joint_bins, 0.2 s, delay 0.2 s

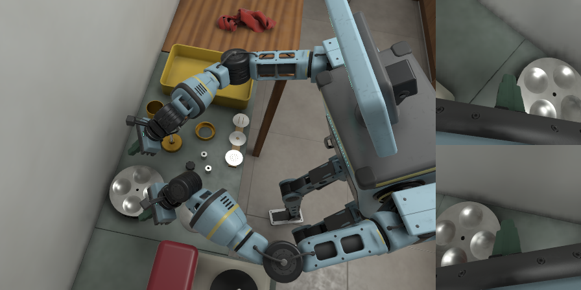R joints 100 24 -72 70 -135 65 43, 746 -166 99, 64 4 -77, 8 -100 1, 0. L joints 102 9 -76 64 -142 74 63, 727 63 97, 63 6 -77, 11 -99 1, 0. Torso joints 411. Base. Camera 627 397 1107, -14 -47 -87, -98 18 6

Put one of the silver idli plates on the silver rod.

128 128 128 127 128 127 127 0 128 127 128 126 128 127 127 0 128 128 128 128
